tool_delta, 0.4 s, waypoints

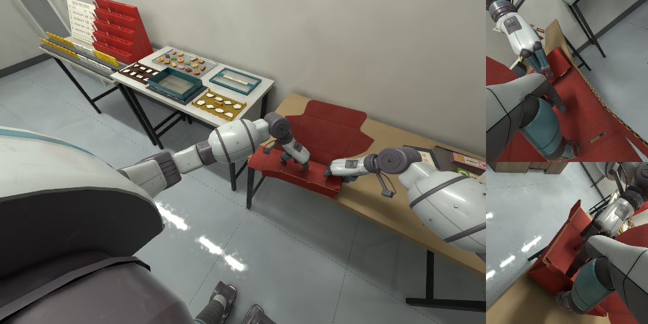R 400 670 392, 21 95 21, -91 11 39, 16, tips 24 35 153, 22 90 155, 9 54 88. L 235 697 471, 6 99 14, -92 0 40, 39, tips 21 -17 153, 21 -99 154, 9 -54 93. Base. Camera 720, 0 82 58, 100 0 0

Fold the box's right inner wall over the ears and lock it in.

R496494507492501503485t498505499i500494500m500500501 L502501515499501500501t504498500i502497501m500500500 B500500500
